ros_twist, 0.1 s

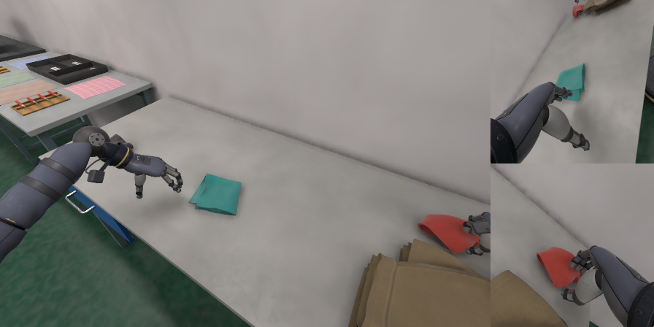R 412 -583 873, 14 -9 -99, 86 -48 17, 44, tips 15 17 124, 21 76 125, 4 77 125, -12 77 121, -28 79 109. L 559 260 893, 0 0 -100, -26 96 0, 96, tips 15 11 124, 21 -102 126, 4 -105 125, -13 -105 121, -28 -102 104. Base. Head 0 42. Camera 134 0 1388, 74 0 -67, 0 -100 0

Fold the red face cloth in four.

right_twist: {linear: {x: 0.005, y: 0.004, z: -0.013}, angular: {x: -0.03, y: -0.15, z: -0.16}}
right_gripper: {position: 0.044}
right_thumb: {thumb_x: 0.000, thumb_y: 0.000, thumb_z: 0.000}
right_index: {index_x: 0.000, index_y: 0.000, index_z: 0.000}
right_middle: {middle_x: 0.000, middle_y: 0.000, middle_z: 0.000}
right_ring: {ring_x: 0.000, ring_y: 0.000, ring_z: 0.000}
right_little: {little_x: 0.000, little_y: 0.000, little_z: 0.000}
left_twist: {linear: {x: 0.000, y: 0.000, z: 0.000}, angular: {x: 0.00, y: 0.00, z: 0.00}}
left_gripper: {position: 0.096}
left_thumb: {thumb_x: 0.000, thumb_y: 0.000, thumb_z: 0.000}
left_index: {index_x: 0.000, index_y: 0.000, index_z: 0.000}
left_middle: {middle_x: 0.000, middle_y: 0.000, middle_z: 0.000}
left_ring: {ring_x: 0.000, ring_y: 0.000, ring_z: 0.000}
left_little: {little_x: 0.000, little_y: 0.000, little_z: 0.000}
cmd_vel: {linear: {x: 0.000, y: 0.000}, angular: {z: 0.00}}
head: {pan: 0.00, tilt: 0.00}
